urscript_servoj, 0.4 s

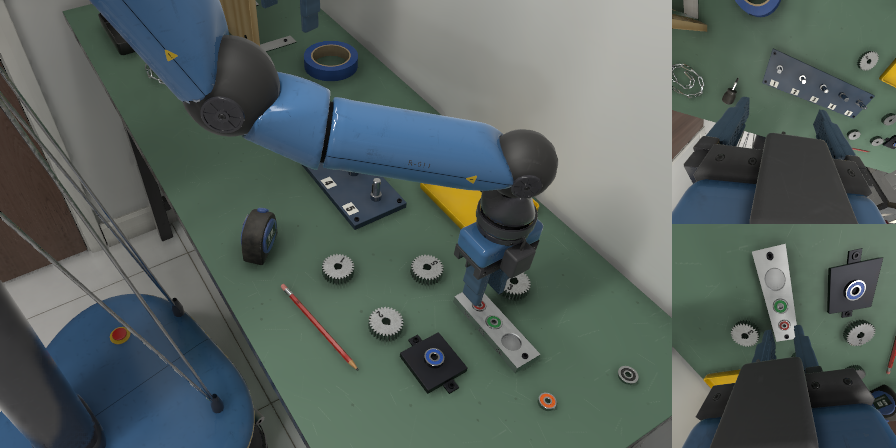R joints 45 22 59 0 -80 57, 416 -550 57, 0 0 -100, -98 20 0, 29. L joints -31 24 85 0 -109 31, 503 -42 224, 0 0 -100, 0 -100 0, 94. Torso joints 830. Base. Camera -68 -784 730, 45 50 -74, 74 -67 0
servoj([0.7825, 0.3772, 1.0227, 0.0003, -1.3998, 0.9924]) # right
rq_move(176) # right
servoj([-0.5467, 0.4245, 1.4780, -0.0001, -1.9028, 0.5466]) # left
rq_move(0) # left
set_torso([0.830])
set_base([0.000, 0.000, 0.0000])

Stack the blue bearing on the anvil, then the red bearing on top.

servoj([0.7854, 0.3931, 0.9484, 0.0013, -1.3417, 0.9892]) # right
